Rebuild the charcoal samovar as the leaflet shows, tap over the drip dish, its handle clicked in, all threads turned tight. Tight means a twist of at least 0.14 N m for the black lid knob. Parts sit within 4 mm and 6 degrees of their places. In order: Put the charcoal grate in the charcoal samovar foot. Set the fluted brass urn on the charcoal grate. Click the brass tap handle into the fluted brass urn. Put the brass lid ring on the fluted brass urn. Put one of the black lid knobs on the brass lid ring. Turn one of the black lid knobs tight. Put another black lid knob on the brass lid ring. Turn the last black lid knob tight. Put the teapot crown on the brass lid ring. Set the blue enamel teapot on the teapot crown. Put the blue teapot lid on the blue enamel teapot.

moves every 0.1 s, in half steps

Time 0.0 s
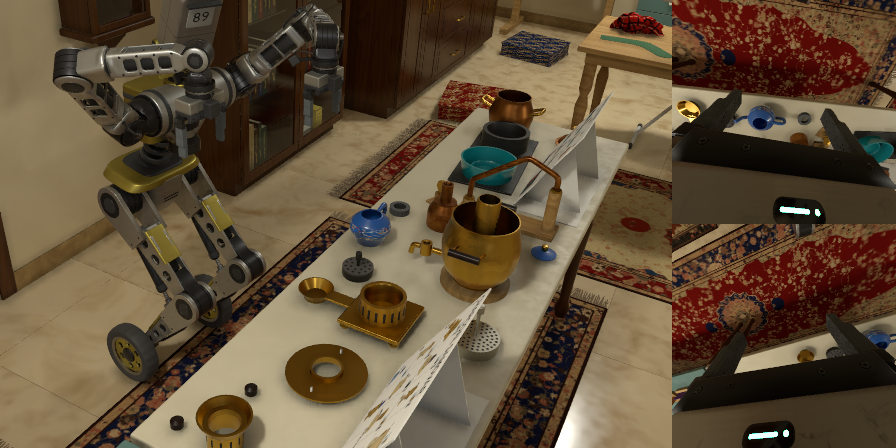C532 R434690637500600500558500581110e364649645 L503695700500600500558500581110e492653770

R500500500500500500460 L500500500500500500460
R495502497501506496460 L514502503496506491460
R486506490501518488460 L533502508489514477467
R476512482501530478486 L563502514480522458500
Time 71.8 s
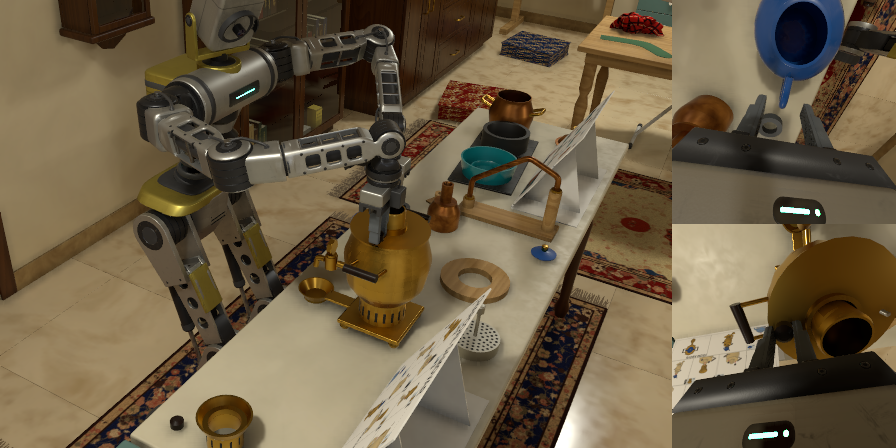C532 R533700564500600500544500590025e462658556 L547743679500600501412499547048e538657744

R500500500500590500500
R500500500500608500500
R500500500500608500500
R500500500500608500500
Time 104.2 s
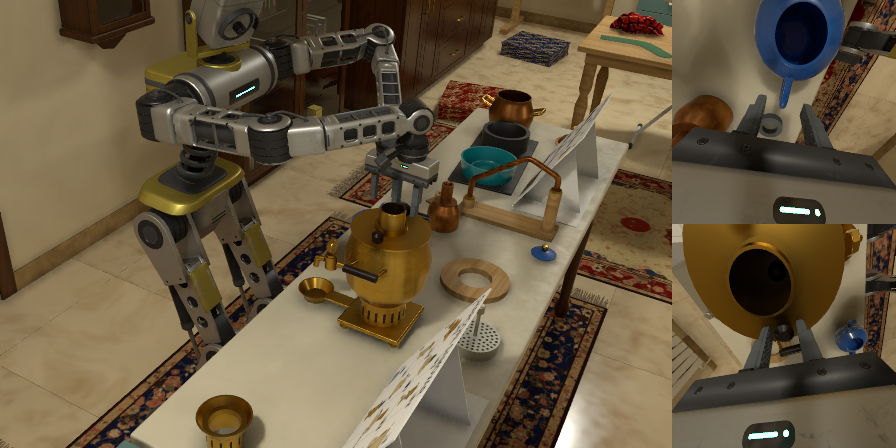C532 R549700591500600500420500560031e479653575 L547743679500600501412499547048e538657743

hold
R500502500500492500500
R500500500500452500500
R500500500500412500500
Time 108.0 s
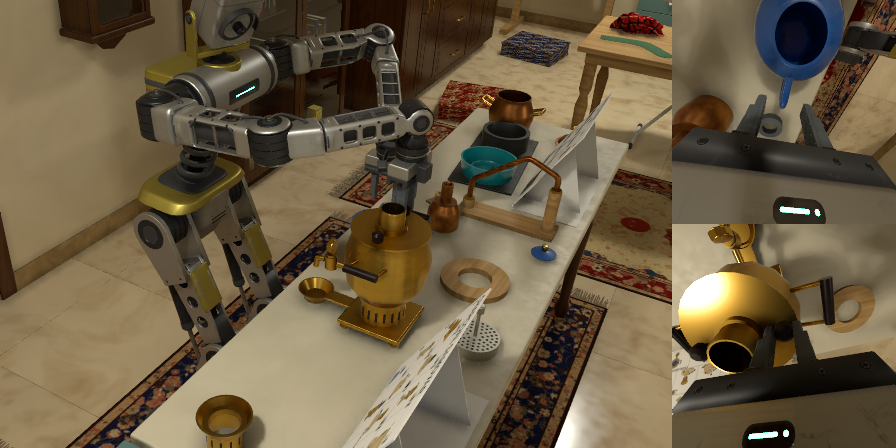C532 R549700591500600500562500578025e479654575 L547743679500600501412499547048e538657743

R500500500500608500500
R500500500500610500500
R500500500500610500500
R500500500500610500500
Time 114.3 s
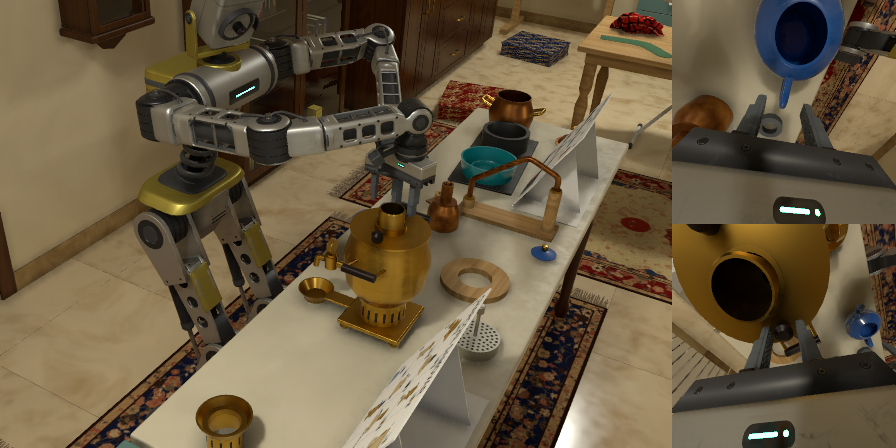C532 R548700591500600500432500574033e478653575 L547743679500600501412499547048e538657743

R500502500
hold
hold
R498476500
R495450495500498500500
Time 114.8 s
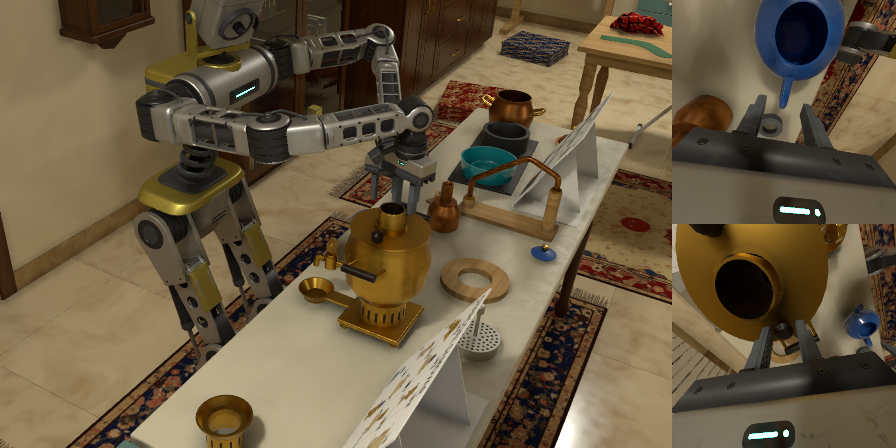C532 R548697591500600500432500574033e478652575 L547743679500600501412499547048e538657743

R481432477500490500500
R462434453500484502500
R445448431498476501500e454488445
R436470420498472501540e444490436
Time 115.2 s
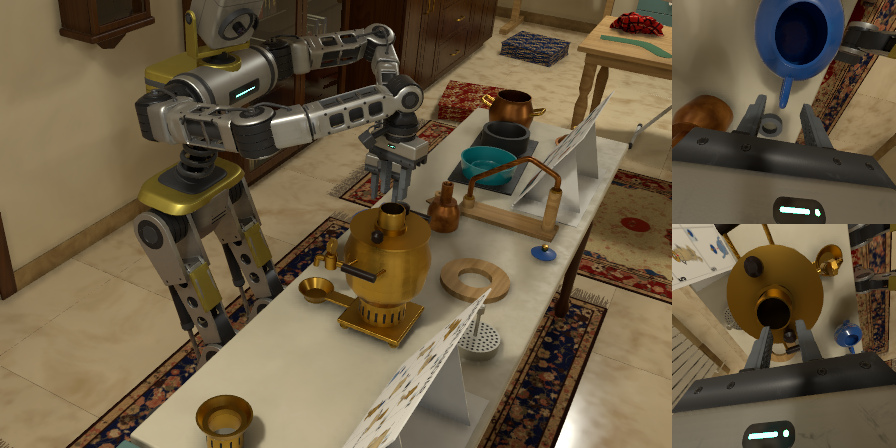C532 R539684580500600499423501563033e472647568 L547743679500600501412499547048e538657743

R431492415497470503540
R429504414495470505540
R429518414492472506540
R431528415492474506536
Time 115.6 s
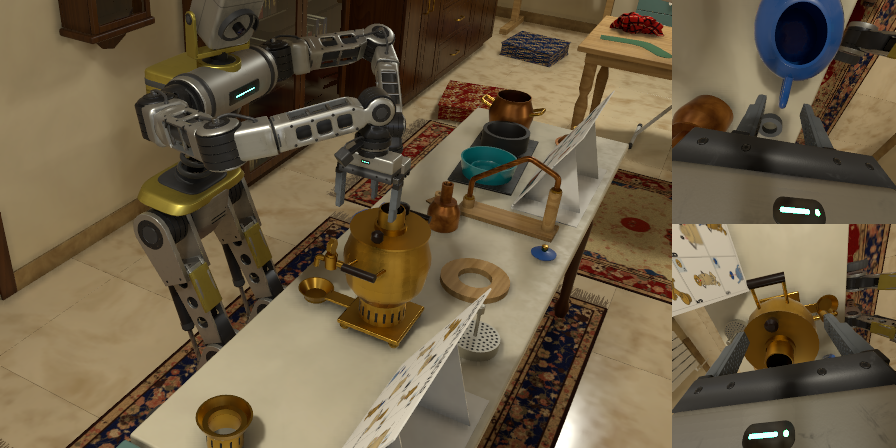C532 R524686562497600494411500545110e457647555 L547743679500600501412499547048e538657743

R432538417490474506500
R434544419488474505500
R435552422486476505500
R437556422486478505500
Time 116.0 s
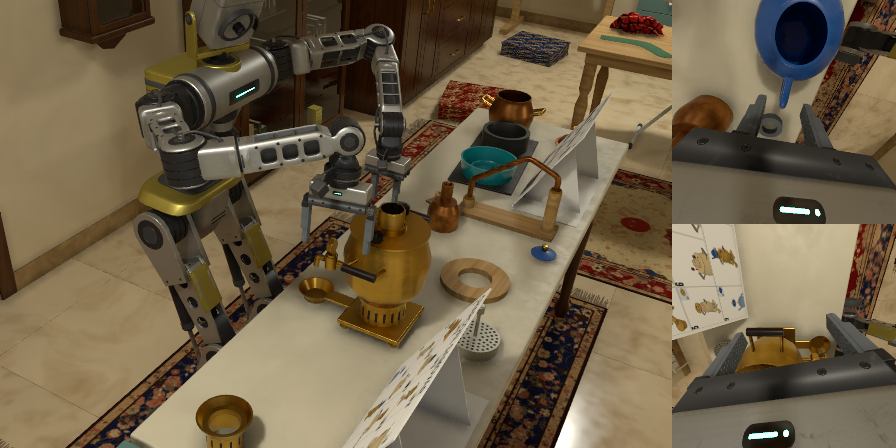C532 R509696544496599485404500528110e442652546 L547743679500600501412499547048e538657743

R439558425486478505500
R440560425484478504500
R440560427485478502500
R440560427485478502500
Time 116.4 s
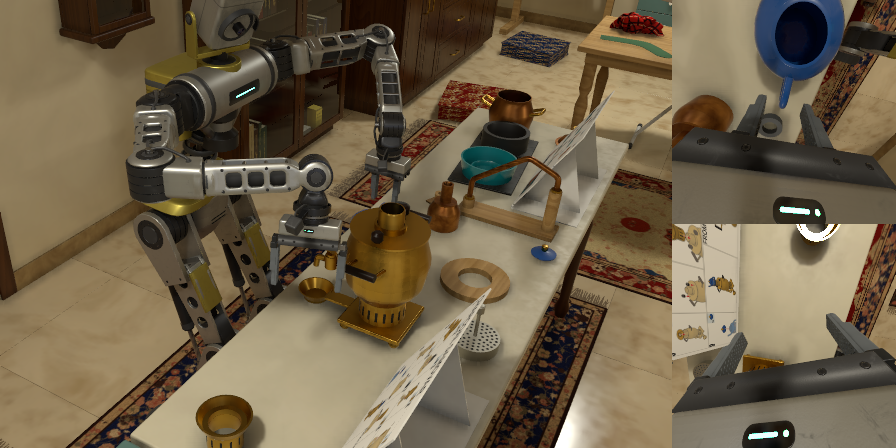C532 R496709528497596474401500511110e428658542 L547743679500600501412499547048e538657743

R440558425485476500500
R440558425484476500500e427516496
R439556425484476500500e428512500
R439552425486476499500e429510503
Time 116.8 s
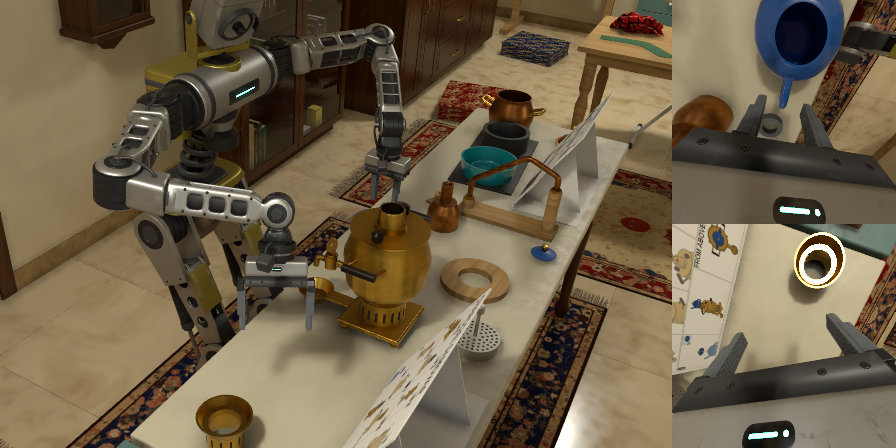C532 R483722512502593463400500493110e412661541 L547743679500600501412499547048e538657743

R437550422486474499500
R437548422486472499500
R439548423486472497500
R443546424489474495500
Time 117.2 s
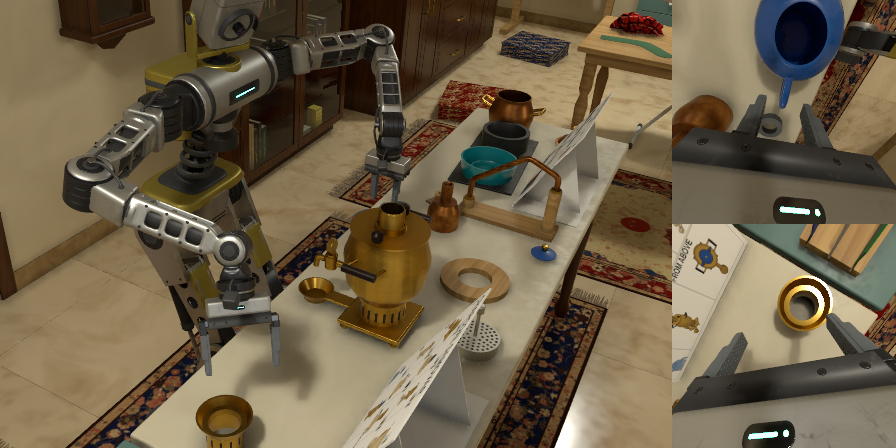C532 R470732496513589455404500473110e398664543 L547743679500600501412499547048e538657743

R454544437490480498500
R469540453492486498500
R486524474496492499500
hold
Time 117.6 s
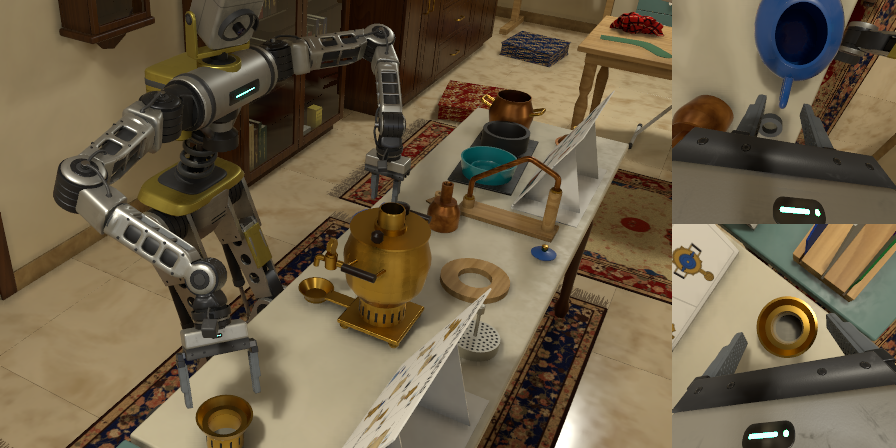C532 R464739487518587453407499464110e394665544 L547743679500600501412499547048e538657743

R500500500
hold
R500502500
R500520498500500498500
R501540496
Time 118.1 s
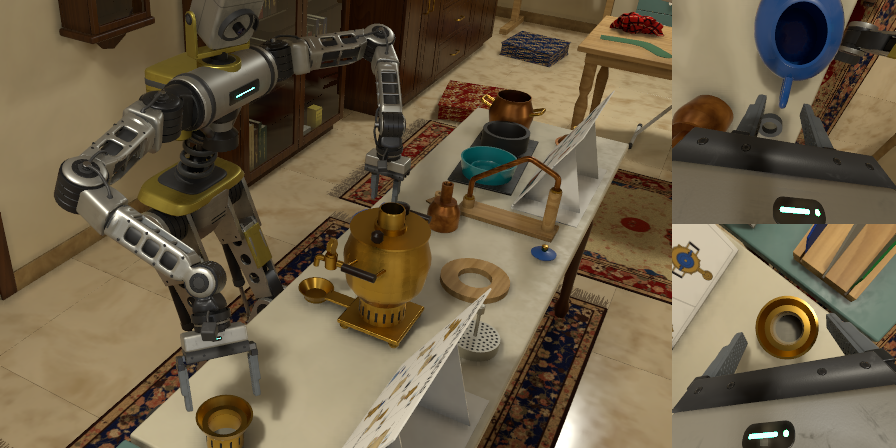C532 R464742487518587453407500464110e395666544 L547743679500600501412499547048e538657743

R504552491
R505552489
R504542491
R501526494
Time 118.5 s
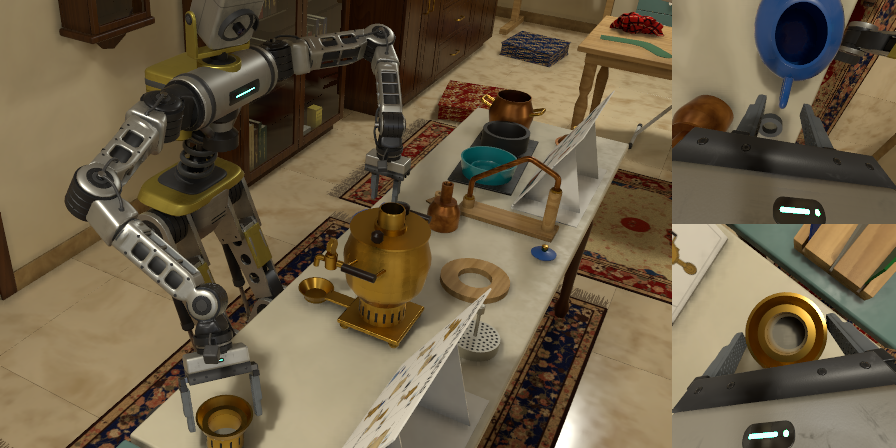C532 R465751485518587454407500464110e400669543 L547743679500600501412499547048e538657743

R501510496
hold
R500500500
R500500500500500500460
R500500500500500500460
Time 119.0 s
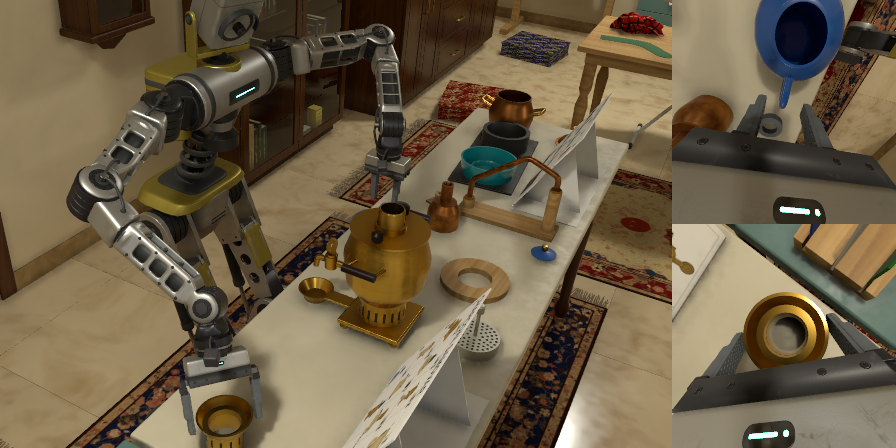C532 R465752485518587453407500464110e401669543 L547743679500600501412499547048e538657743

R500500500500500500460
R500500500500500500490
R500500500500500500490
R500500500500500500490
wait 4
R504472507500496500500
R513442516500492500500
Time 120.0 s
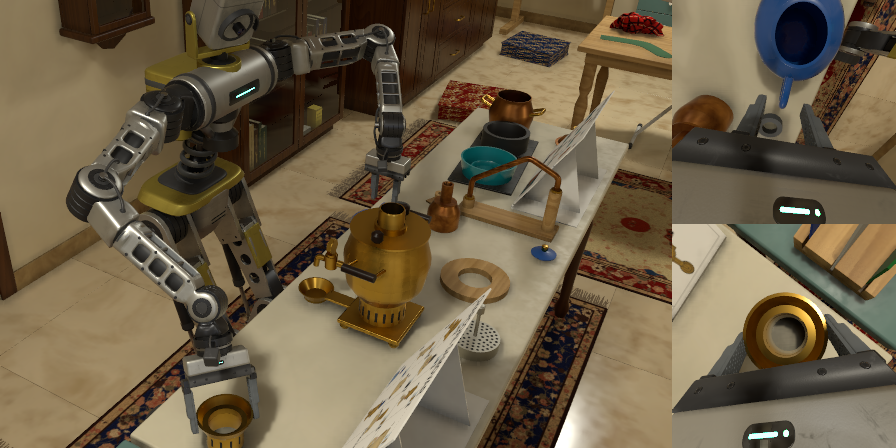C532 R465751485519587454407500463099e400669543 L547743679500600501412499547048e538657743

R527420534500482500500
R539416551500472500500
R548416562500466500500
R553420567500466500500
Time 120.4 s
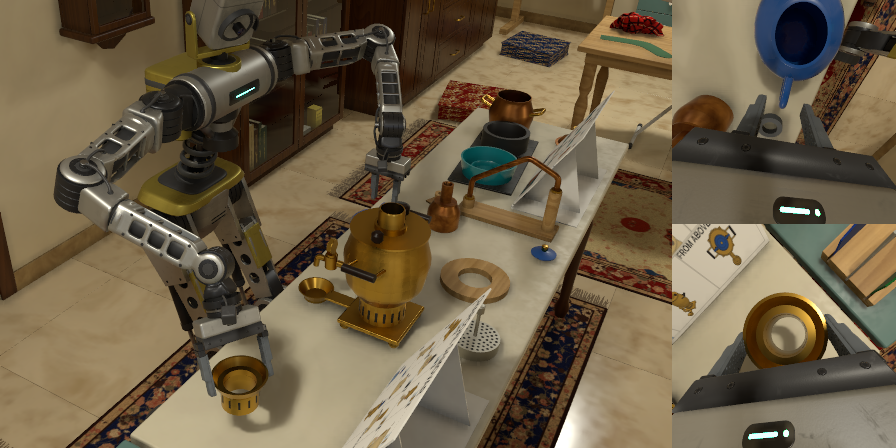C532 R472733495527587458415500447099e394665544 L547743679500600501412499547048e538657743

R557424570500466500500
R559428570500466500500e507484496
R561430571500466500500e518484492
R562432571502468500500e525488492
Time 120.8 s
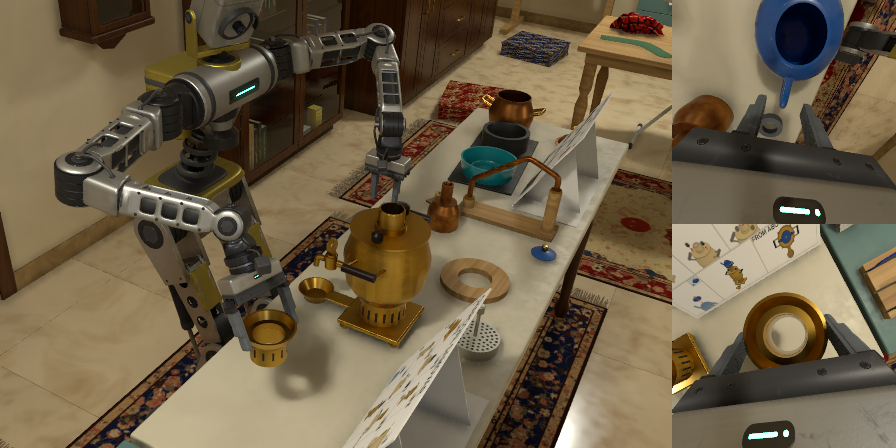C532 R485718510536587465431500428099e395662544 L547743679500600501412499547048e538656743

R562432571502470500500e533488492
R564432572500472500500e539484491 Le500496500
R565434570500474500500e549482492
R565436570500476500500e553480493
